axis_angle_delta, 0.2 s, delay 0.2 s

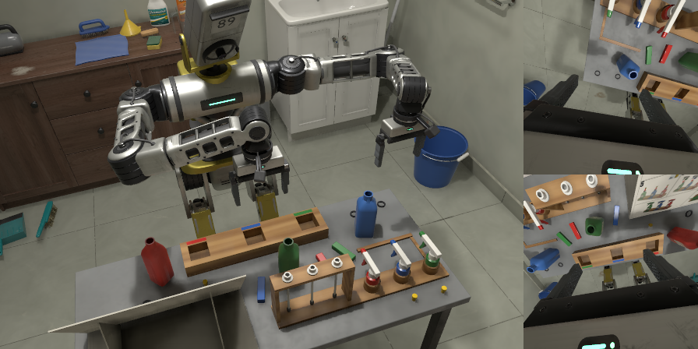R 404 17 318, 0 0 -100, 0 -100 0, 110. L 361 416 282, 0 -4 -100, 5 -100 4, 110. Base. Camera 1184 -170 1101, -72 18 -67, 29 95 -6

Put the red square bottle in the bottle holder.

right position: 0.0 0.0 0.1
left position: 0.8 -0.5 -0.1; rotation: 0.59 0.03 -0.81 3.3
base: 0.0 0.0 0.0
